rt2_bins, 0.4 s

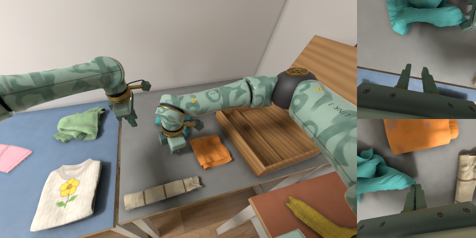R 457 -74 39, 2 0 -100, -99 -13 -2, 2. L 576 52 115, 10 -10 -99, -99 7 -10, 26. Base. Head -14 46. Camera 174 -20 503, 68 -17 -72, -25 -97 0

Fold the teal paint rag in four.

0 113 129 128 135 129 156 255 142 103 109 130 131 104 194 128 128 128 128 128
